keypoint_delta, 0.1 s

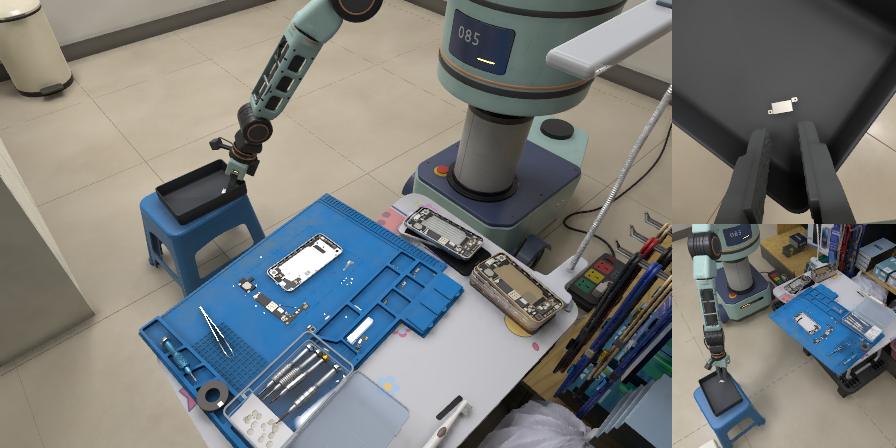R -299 823 937, -42 91 -3, 12 9 99, 21. Camera 1083, -1 71 70, 100 1 0

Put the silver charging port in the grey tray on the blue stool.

R501501500498499495499500504
